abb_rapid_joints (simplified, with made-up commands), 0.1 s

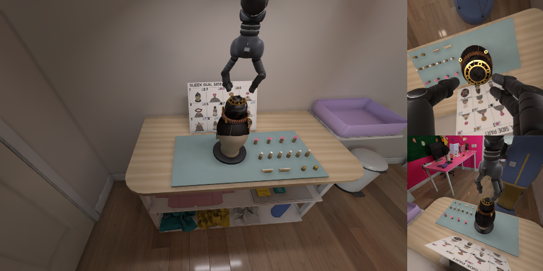R joints 134 15 -119 95 -71 40 81, 761 -10 382, 0 0 -100, 9 100 0, 65, tips 0 -44 177, 15 44 178, -15 43 178. Torso joints 584. Base. Camera 140 13 658, 73 15 -66, 20 -98 0
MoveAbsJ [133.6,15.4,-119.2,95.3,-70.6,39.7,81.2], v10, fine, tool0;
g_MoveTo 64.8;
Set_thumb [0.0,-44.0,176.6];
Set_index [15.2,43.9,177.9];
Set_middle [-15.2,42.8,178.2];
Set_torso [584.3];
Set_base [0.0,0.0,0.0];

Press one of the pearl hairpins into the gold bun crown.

MoveAbsJ [135.4,17.2,-120.3,96.1,-71.0,40.9,80.6], v150, fine, tool0;
g_MoveTo 43.0;
Set_thumb [0.0,-32.0,176.6];
Set_index [15.2,31.9,177.9];
Set_middle [-15.2,30.8,178.2];
Set_base [0.0,0.1,0.0];
